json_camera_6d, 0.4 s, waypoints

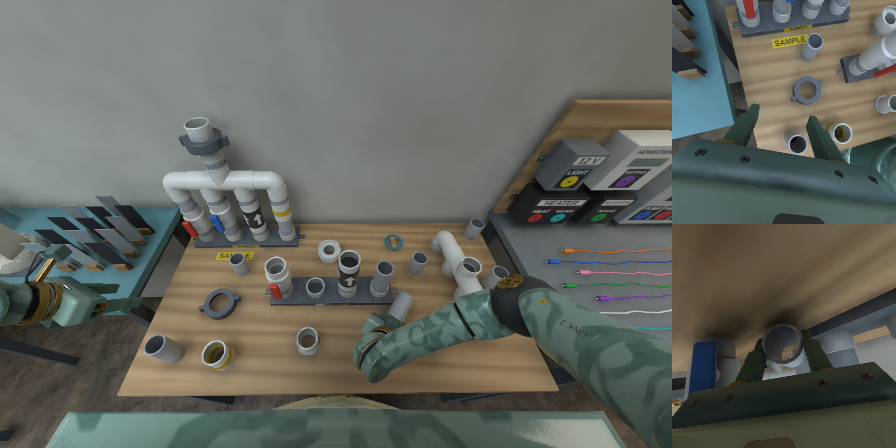R 164 279 687, 40 2 92, -81 -45 37, 47. L -473 158 530, 21 21 96, 91 32 -27, 66. Base. Head 0 50. Camera 1457, 0 -64 -77
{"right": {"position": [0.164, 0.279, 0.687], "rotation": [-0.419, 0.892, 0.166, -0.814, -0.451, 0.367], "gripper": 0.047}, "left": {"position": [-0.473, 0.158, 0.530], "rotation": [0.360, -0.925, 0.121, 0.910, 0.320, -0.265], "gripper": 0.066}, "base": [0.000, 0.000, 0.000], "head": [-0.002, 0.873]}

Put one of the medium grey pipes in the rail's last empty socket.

{"right": {"position": [0.143, 0.254, 0.627], "rotation": [-0.632, 0.767, 0.112, -0.638, -0.597, 0.486], "gripper": 0.034}, "left": {"position": [-0.473, 0.158, 0.530], "rotation": [0.363, -0.924, 0.118, 0.907, 0.321, -0.272], "gripper": 0.066}, "base": [0.000, 0.000, 0.000], "head": [-0.001, 0.873]}
